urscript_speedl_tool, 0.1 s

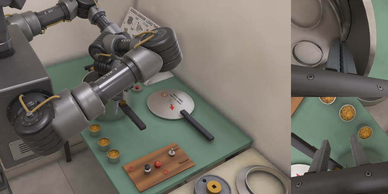R -111 791 904, 0 100 0, -100 0 1, 35. L -82 896 1116, 0 100 0, 82 1 -58, 2. Base. Camera 988, 2 62 78, 100 -3 0

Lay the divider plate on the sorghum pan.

speedl(in_tool([0.000, 0.000, 0.000, 0.00, 0.00, 0.00]), a=5) # right
rq_move(173) # right
speedl(in_tool([-0.001, -0.002, 0.009, -0.04, -0.01, 0.00]), a=5) # left
rq_move(215) # left
set_base([0.000, 0.000, 0.00])
